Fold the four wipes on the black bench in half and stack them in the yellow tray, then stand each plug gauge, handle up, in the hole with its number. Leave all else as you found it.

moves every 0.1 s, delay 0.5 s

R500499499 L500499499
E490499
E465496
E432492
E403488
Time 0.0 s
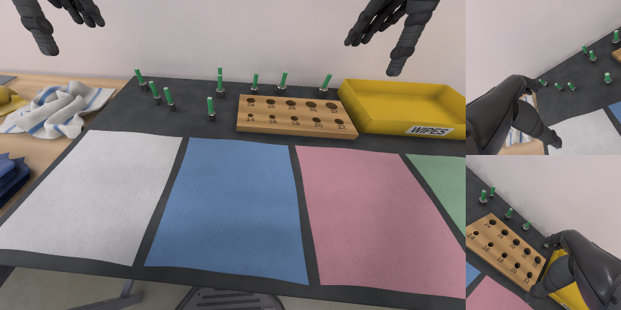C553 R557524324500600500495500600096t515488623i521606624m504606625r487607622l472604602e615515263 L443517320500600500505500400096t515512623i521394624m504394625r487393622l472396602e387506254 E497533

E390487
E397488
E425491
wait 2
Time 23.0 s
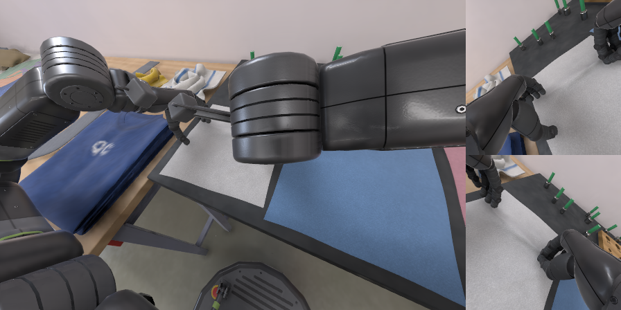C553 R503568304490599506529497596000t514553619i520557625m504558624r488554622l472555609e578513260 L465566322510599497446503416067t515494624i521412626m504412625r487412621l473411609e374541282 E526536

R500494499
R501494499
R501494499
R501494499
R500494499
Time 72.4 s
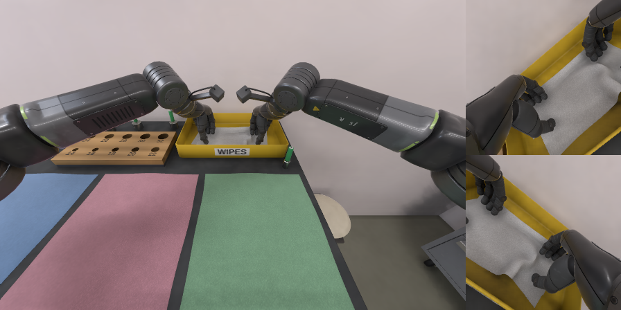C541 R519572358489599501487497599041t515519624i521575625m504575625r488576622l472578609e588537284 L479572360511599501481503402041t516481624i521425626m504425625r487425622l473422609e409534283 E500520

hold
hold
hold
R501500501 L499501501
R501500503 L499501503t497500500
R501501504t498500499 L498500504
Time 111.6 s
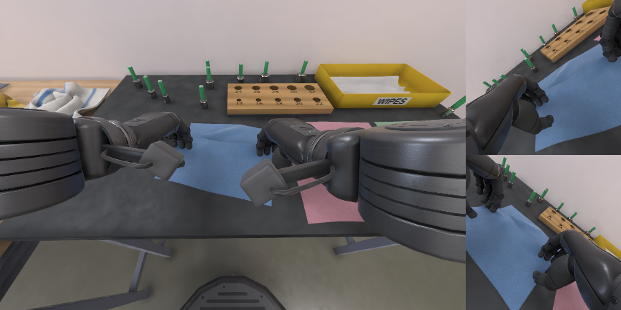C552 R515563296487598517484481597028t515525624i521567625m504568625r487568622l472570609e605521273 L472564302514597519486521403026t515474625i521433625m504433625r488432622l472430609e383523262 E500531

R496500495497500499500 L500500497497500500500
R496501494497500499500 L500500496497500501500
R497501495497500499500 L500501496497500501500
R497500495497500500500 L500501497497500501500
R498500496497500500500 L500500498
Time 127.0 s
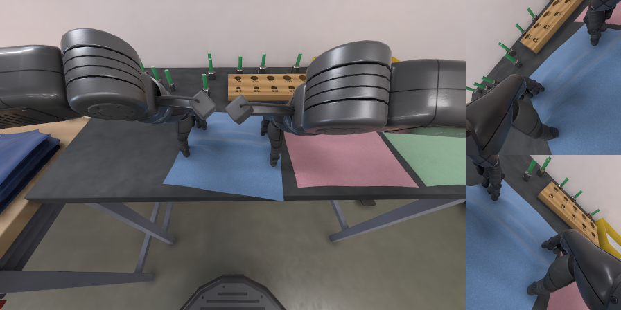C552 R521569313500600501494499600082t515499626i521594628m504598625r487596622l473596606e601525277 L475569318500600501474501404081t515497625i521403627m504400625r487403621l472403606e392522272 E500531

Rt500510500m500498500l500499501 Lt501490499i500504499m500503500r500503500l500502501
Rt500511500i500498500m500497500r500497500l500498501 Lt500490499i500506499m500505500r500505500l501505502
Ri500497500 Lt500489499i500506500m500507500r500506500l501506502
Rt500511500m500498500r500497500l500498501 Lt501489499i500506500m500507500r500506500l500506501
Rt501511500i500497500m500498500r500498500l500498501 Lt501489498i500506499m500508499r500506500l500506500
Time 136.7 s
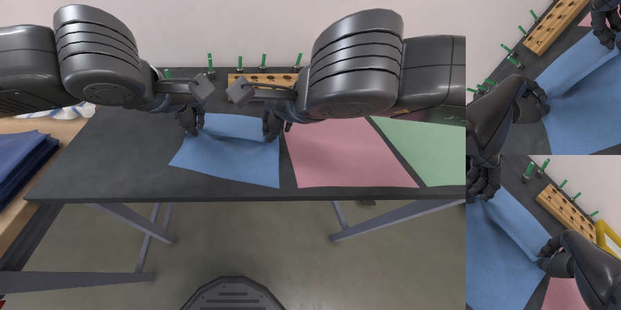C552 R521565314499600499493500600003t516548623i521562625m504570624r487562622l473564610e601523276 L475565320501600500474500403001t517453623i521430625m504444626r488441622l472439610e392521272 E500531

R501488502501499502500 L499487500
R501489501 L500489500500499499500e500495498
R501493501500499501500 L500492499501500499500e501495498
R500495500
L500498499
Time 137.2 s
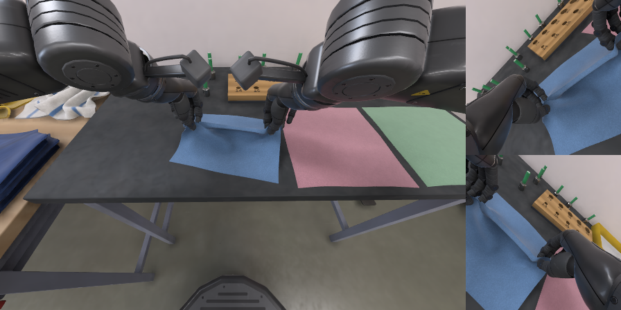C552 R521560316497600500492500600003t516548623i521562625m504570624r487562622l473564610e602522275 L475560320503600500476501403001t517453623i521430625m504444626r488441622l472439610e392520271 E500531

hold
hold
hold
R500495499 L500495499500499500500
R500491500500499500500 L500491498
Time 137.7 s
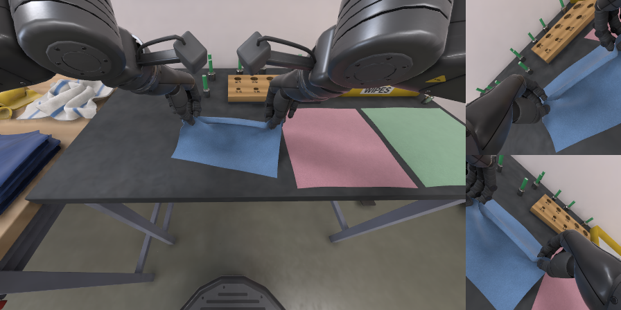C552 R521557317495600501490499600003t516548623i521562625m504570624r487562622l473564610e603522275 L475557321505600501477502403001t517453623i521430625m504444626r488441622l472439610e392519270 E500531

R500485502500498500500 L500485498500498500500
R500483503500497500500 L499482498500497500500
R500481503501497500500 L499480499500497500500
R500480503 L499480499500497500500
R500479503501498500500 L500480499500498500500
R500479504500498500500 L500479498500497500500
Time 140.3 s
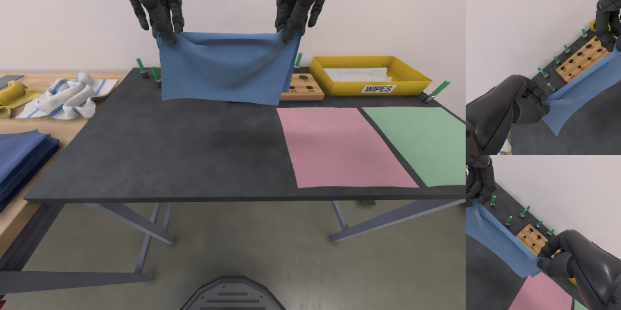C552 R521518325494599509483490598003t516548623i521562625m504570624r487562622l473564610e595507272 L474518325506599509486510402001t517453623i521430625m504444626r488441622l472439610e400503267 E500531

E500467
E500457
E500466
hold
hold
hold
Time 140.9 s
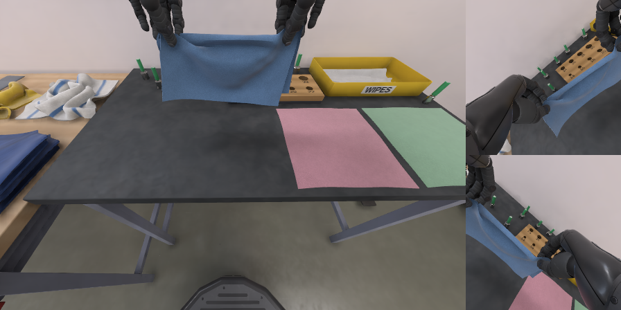C551 R521519325494599509483490598003t516548623i521562625m504570624r487562622l473564610e595508272 L474519324506599509486510402001t517453623i521430625m504444626r488441622l472439610e400504267 E500530

hold
hold
hold
hold
hold
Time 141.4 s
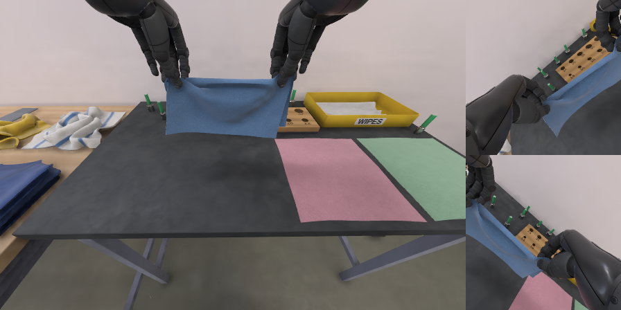C543 R521522323494599509483490598003t516548623i521562625m504570624r487562622l473564610e595510270 L474522323506599509486510402001t517453623i521430625m504444626r488441622l472439610e400506265 E500522

B501495500
B503488500
B505478501
B508470501
B510462501
R502499499500500501500 B511455500
B512448501
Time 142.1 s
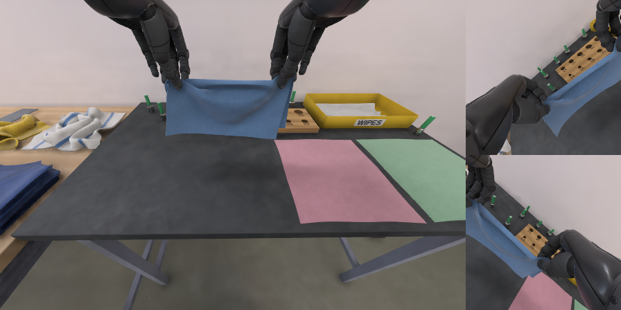C543 R521521323494599510483490598003t516548623i521562625m504570624r487562622l473564610e596510270 L474522323507599509486510402001t517453623i521430625m504444626r488441622l472439610e401507265 E500522

B514441501
B516437501
B517433501
B517431501
B518427502
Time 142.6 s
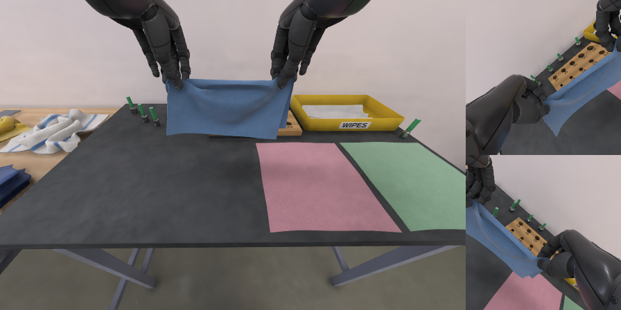C543 R521522323494599509483490598003t516548623i521562625m504570624r487562622l473564610e596511270 L474522323506599509486510402001t517453623i521430625m504444626r488441622l472439610e401507265 E500522

B518426502
Rt501507497 B518428501
B518428501
B517431501
B516433502
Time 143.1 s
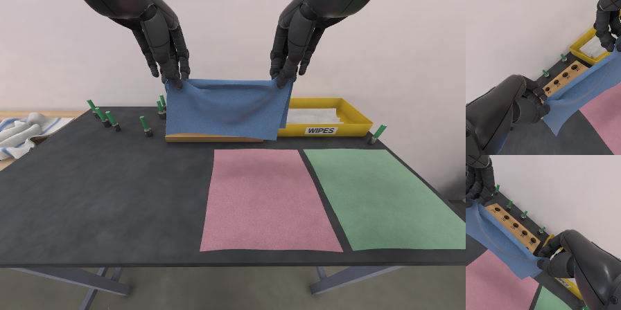C543 R521522323494599509483490598003t516548623i521562625m504570624r487562622l473564610e592511269 L474522323506599509486510402001t517453623i521430625m504444626r488441622l472439610e397507264 E500522

B515438501
B514445501
B512451501
B510457501
B508465500
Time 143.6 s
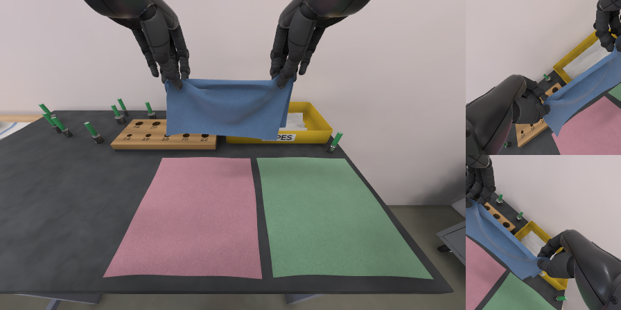C543 R521522323494599509483490598003t516548623i521562625m504570624r487562622l473564610e592510269 L474522323506599509486510402001t517453623i521430625m504444626r488441622l472439610e397506264 E500522

L498498498 B507473500
B505482500
B503490501
hold
hold
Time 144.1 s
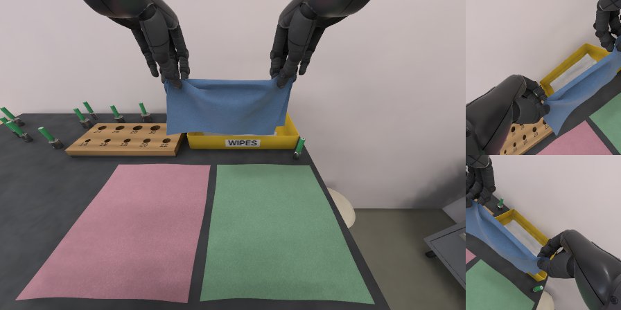C543 R521522323493599509483490598003t516548623i521562625m504570624r487562622l473564610e593510269 L474522322506599509486510402001t517453623i521430625m504444626r488441622l472439610e398506264 E500522

hold
hold
hold
hold
hold
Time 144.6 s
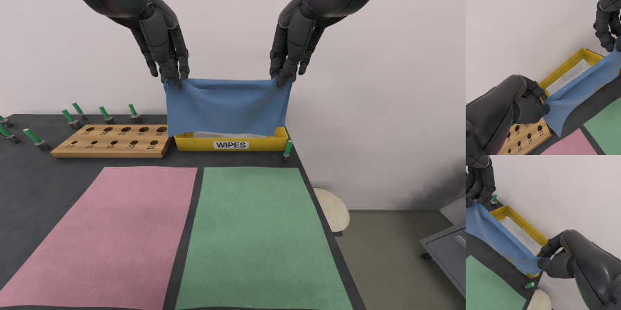C543 R521522323494599509483490598003t516548623i521562625m504570624r487562622l473564610e595510270 L474521322506599509486510402001t517453623i521430625m504444626r488441622l472439610e400506265 E500522

hold
hold
hold
hold
hold
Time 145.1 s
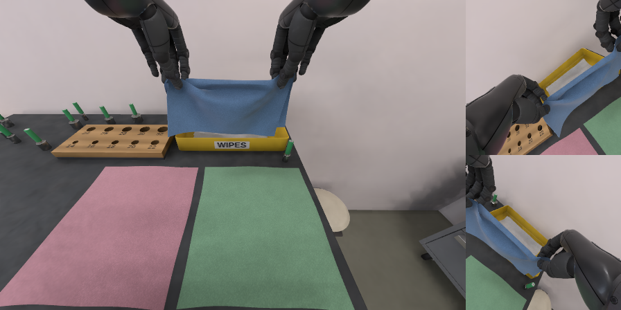C543 R521522323493599509483490598003t516548623i521562625m504570624r487562622l473564610e595511270 L474521323506599509486510402001t517453623i521430625m504444626r488441622l472439610e400506265 E500522

hold
hold
hold
hold
hold
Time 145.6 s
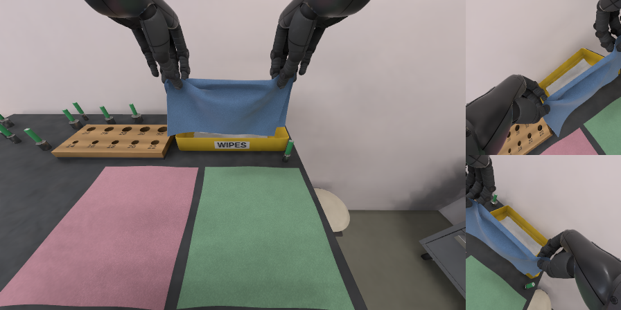C543 R521522323493599509483490598003t516548623i521562625m504570624r487562622l473564610e595511270 L474521323506599509486510402001t517453623i521430625m504444626r488441622l472439610e400506265 E500522

hold
hold
hold
hold
hold
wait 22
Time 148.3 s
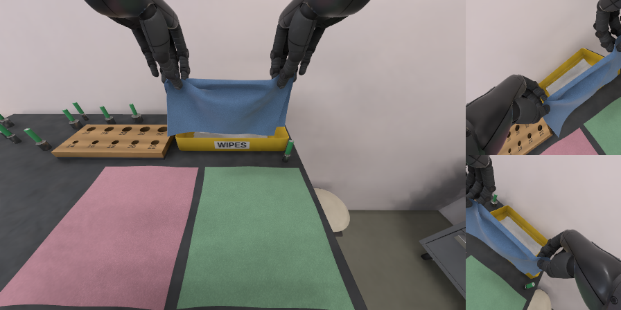C543 R521522323494599509483490598003t516548623i521562625m504570624r487562622l473564610e595511270 L474521323506599509486510402001t517453623i521430625m504444626r488441622l472439610e400506265 E500522

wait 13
R500500503 L500500503
R500501508 L500501508
R500502514 L500502515
R500503518500501500500 L500503519500501500500
R500503519 L501503520
R500503520 L500504521
R500503520 L500503521501501500500
R500503520500501500500 L500503521
R500503520 L500503520
R501503519 L500504519e508503507
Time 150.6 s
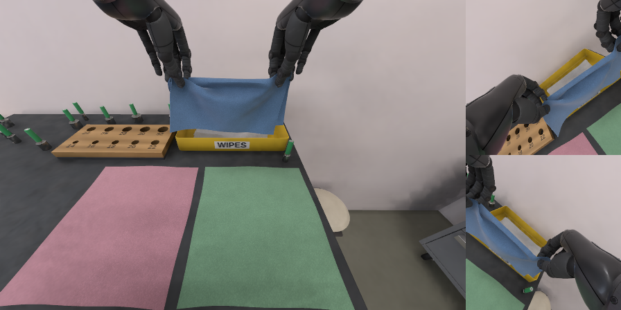C543 R521523328494599509483490598003t516548623i521562625m504570624r487562622l473564610e594511271 L474522328506599509485510402001t517453623i521430625m504444626r488441622l472439610e402508267 E500522

R501507514 L500508514500501500500e506503506
R500511508499500500500 L501511508499501500500
R500514504 L500513504498500500500
R500514503498500500500 L500514504
R500514503 L500514504499500500500
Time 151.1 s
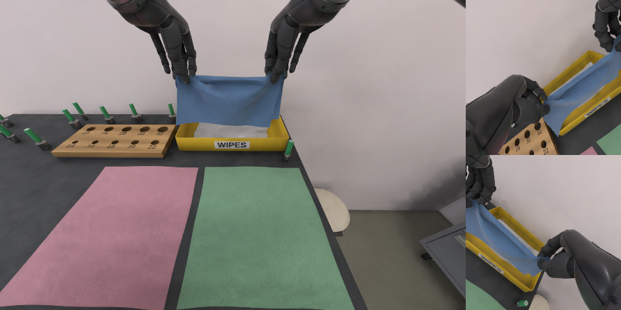C543 R521525338494599509484490598003t515548623i521562625m504570624r487562622l473564610e590513274 L474524338506599509484510402001t517453623i521430625m504444626r488441622l472439610e405510271 E500522

R500514503499500500500 L500515503499500500500
R500515504499500500500 L500514503498500500500
R500514504498500499500 L500514503
R500514504 L501514504498500500500
R500514503498500500500 L500514503
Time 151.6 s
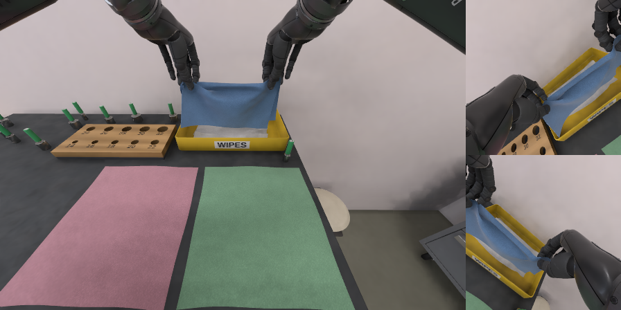C543 R521530343494600507484492598003t515548623i521562625m504570624r487562622l473564610e589516276 L474530343506600507483508402001t517453623i521430625m504444626r488441622l472439610e406512273 E500522

R500512502 L500512502
R500509501 L500509501499500501500
R500507500 L500507500
R500507500499500499500 L500507500
R501507500 L500508500
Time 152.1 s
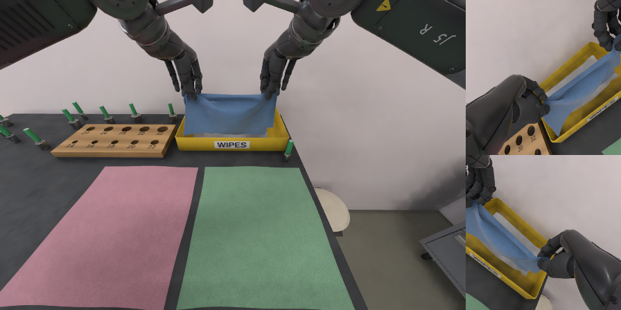C543 R521538345495600504484495599003t515548623i521562625m504570624r487562622l473564610e590520278 L475538345506600504483505401001t517453623i521430625m504444626r488441622l472439610e406516275 E500522

R500507500 L500507501
R500507500 L500507501499500500500e500503501
R500507501 L500507500e502501502
R500507501499500500500 L500507500
R500508501 L500507500
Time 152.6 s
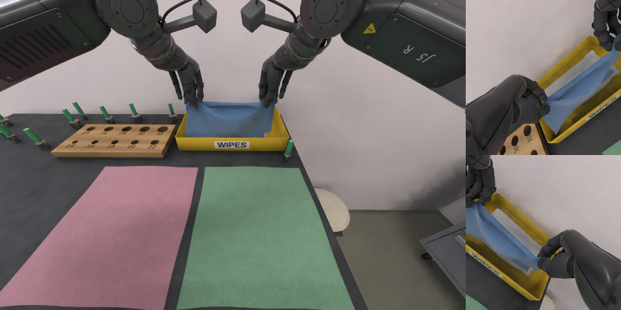C543 R521543346495600503484496599003t515548623i521562625m504570624r487562622l473564610e590522279 L474543346505600503483503401001t517453623i521430625m504444626r488441622l472439610e406518276 E500522

R500507502 L500506503
R500505504 L500506505
R500504506 L500505506
R500504506 L500504506
R500505506 L500504506
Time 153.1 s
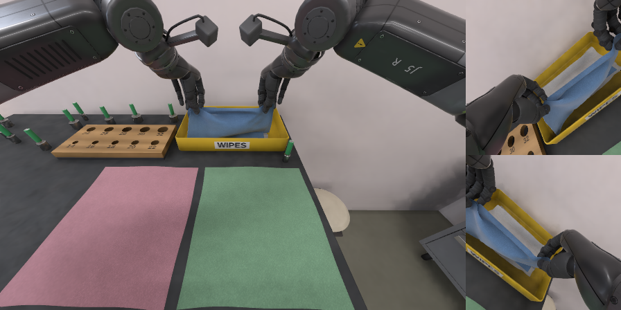C543 R521547347495600502484497599003t515548623i521562625m504570624r487562622l473564610e590524279 L474547347505600502483502401001t517453623i521430625m504444626r488441622l472439610e405519276 E500522

R500505506 L500504506
R500505506 L500505506
R501504506 L500504506
R501504506 L500505506
R500504506 L500504506
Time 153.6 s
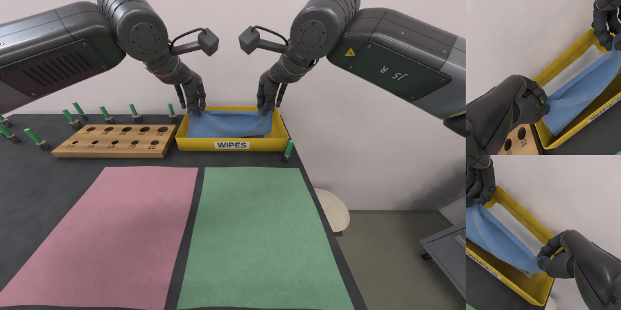C543 R521551350495600501484498599003t515548623i521562625m504570624r487562622l473564610e589525281 L474551350505600501483502401001t517453623i521430625m504444626r488441622l472439610e406521278 E500522

R500504506 L500504506
R500504506 L500504506
R500505506 L501505506
R500505506 L501505506
R500505506 L500504506
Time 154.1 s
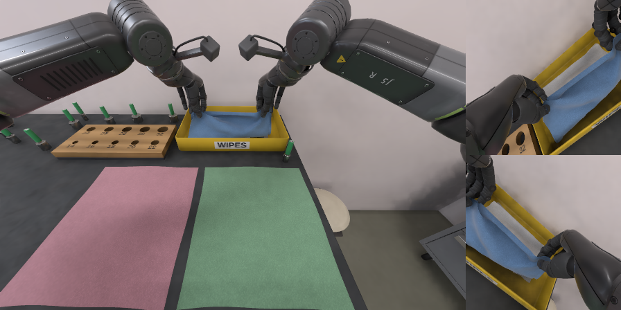C543 R521553353495600501484498599003t515548623i521562625m504570624r487562622l473564610e588527282 L474554353505600501483502401001t517453623i521430625m504444626r488441622l472439610e408523279 E500522

R500504506 L500504506
R500504506 L500504505
R501504506 L500505505
R501505505 L500505506
R500505505 L500505506
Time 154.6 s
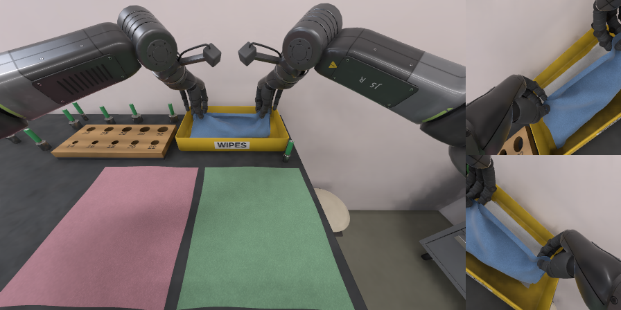C543 R521556357495600501484498599003t515548623i521562625m504570624r487562622l473564610e586529283 L475556357505600501483502401001t517453623i521430625m504444626r488441622l472439610e409525281 E500522

R500505506 L500504506
R500504506 L500504506
R500504505 L500504505
R500504504 L500504504e505502503
R500504504 L500504503e505501503
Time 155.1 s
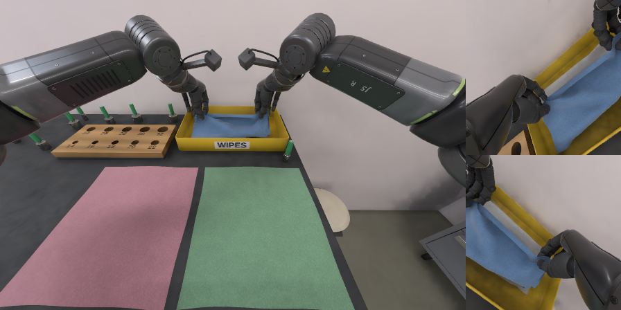C543 R521559360495600501484498599003t515548623i521562625m504570624r487562622l473564610e585530284 L475559360505600501483502401001t517453623i521430625m504444626r488441622l472439610e411527282 E500522

R500504504 L500504503e505501503
R501504503 L500504503
R501504503 L500504504
R500504503 L500504504
R500504504 L500504504
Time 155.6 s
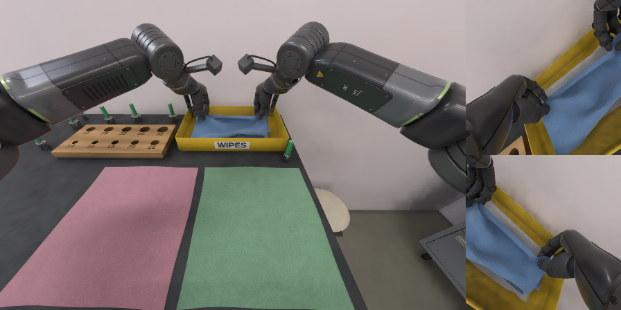C543 R521561363495600501484498599003t515548623i521562625m504570624r487562622l473564610e584531285 L475562363505600501483502401001t517453623i521430625m504444626r488441622l472439610e412528283 E500522

R500504504 L500504503
R500503503 L500503503
R500502502 L500502502
R500501501 L500501502
R500500501
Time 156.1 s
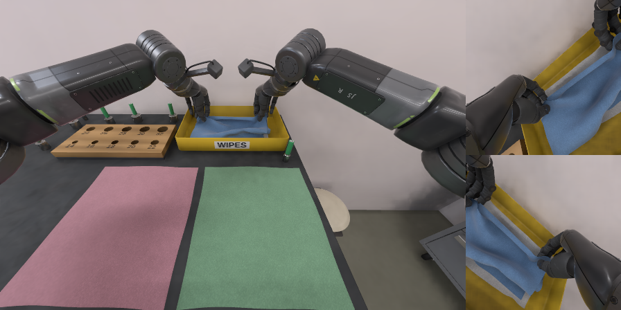C543 R521564365495600501484498599003t515548623i521562625m504570624r487562622l473564610e583533285 L475564365505600501483502401001t517453623i521430625m504444626r488441622l472439610e413529284 E500522

hold
hold
hold
hold
hold
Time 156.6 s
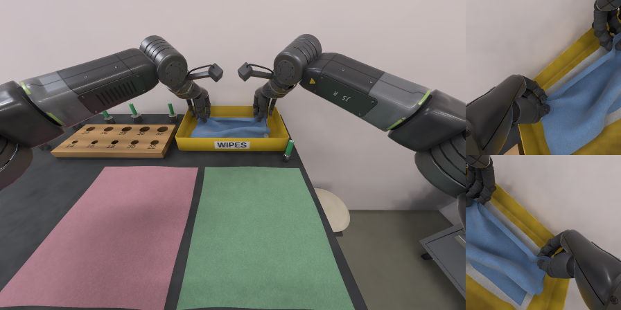C543 R521566367495600501484498599003t515548623i521562625m504570624r487562622l473564610e582534286 L475566367505600502483502401001t517453623i521430625m504444626r488441622l472439610e414529284 E500522

R500495496 L500496497
R500491494 L500491494
R500485490 L500485490
R500481488 L500481488
R500479486 L499479487499500500500
R500480487 L500479487
R500480487 L500479487
R500479487 L500479487
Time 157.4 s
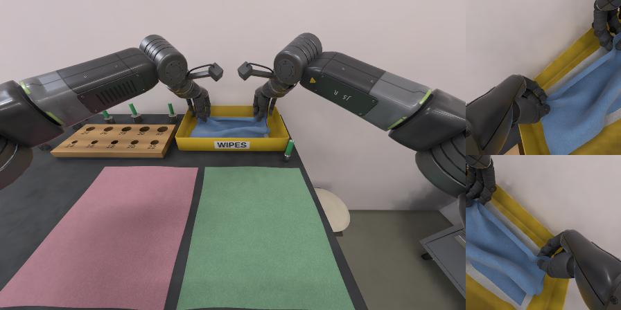C543 R521564366495600501484498599003t515548623i521562625m504570624r487562622l473564610e582532285 L475564366505600502483502401001t517453623i521430625m504444626r488441622l472439610e414528283 E500522

R499478486 L499479486e499489496
R499477486 L499478486e497489494
R499478486 L498478486e498489495
R499479486 L498479486e498492495
R499478486 L499477487e499489494
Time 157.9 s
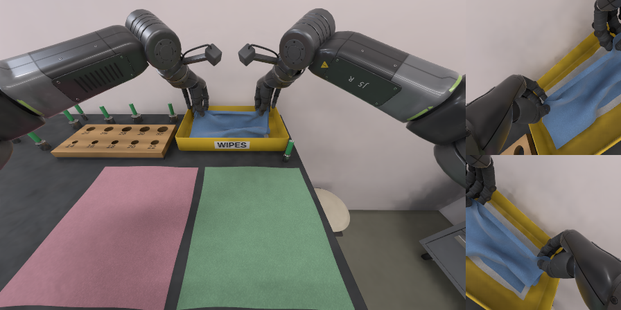C543 R521555360495600501484498599003t515548623i521562625m504570624r487562622l473564610e584528283 L475555360505600501483502401001t517453623i521430625m504444626r488441622l472439610e412524281 E500522

R498477486 L499477486e499491495
R499478486 L499478486e500492496
R498479486 L499479486e500492496
R498482485 L498482485
R498485484 L497485484
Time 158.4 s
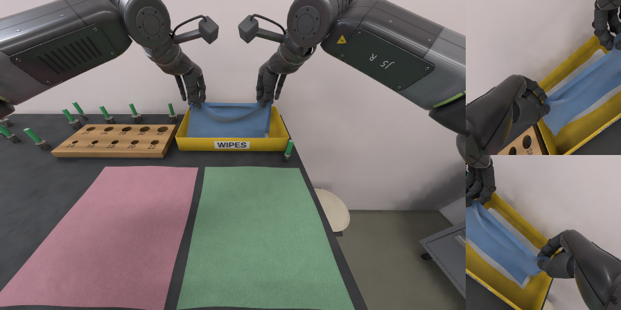C543 R521546355495600501485498599003t515548623i521562625m504570624r487562622l473564610e585524282 L474546355505600501483502401001t517453623i521430625m504444626r488441622l472439610e410520279 E500522

R498487484e501490495 L497487484
R497488484 L498488484
R497488484 L498488484
R498490484 L498489484
R499494483 L497494483
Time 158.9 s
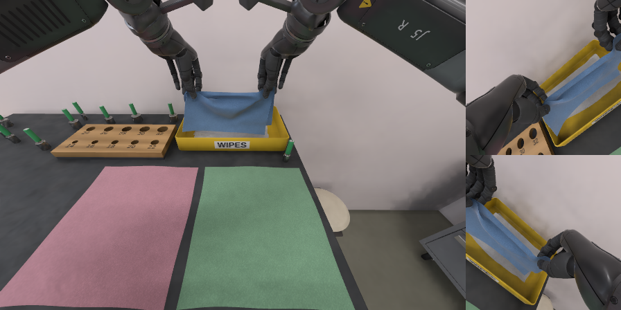C543 R520536348495600501484498599003t515548623i521562625m504570624r487562622l473564610e585519280 L473536348505600501483502401001t517453623i521430625m504444626r488441622l472439610e409515276 E500522

R499499483500501501500 L499499482
R499503482 L499503482
R499503482500500500500 L499503482
R499503481 L499503482
R499503482 L499503483
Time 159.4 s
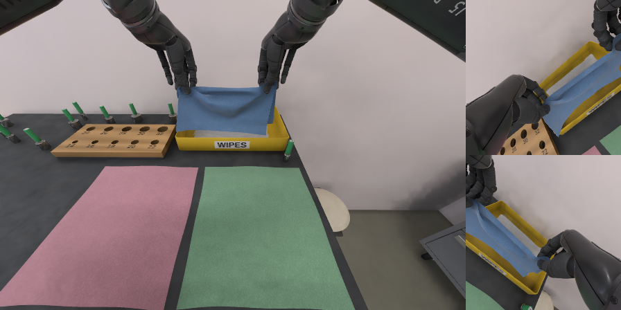C543 R519531340495600501484498599003t515548623i521562625m504570624r487562622l473564610e587514277 L472531341505600501483502401001t517453623i521430625m504444626r488441622l472439610e405512272 E500522

R499506488 L500506488e494500496
R500508495 L500509494
R500511499 L500510498
R501512499 L500512500
R500511499 L500511500
